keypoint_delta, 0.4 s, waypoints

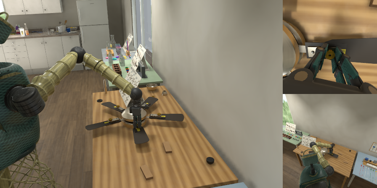R -61 850 1486, 0 100 0, -9 0 -100, 23. Base. Camera 1708, -2 39 92, 100 4 0

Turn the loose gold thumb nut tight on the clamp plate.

R501500500481501511516501490 B500500500
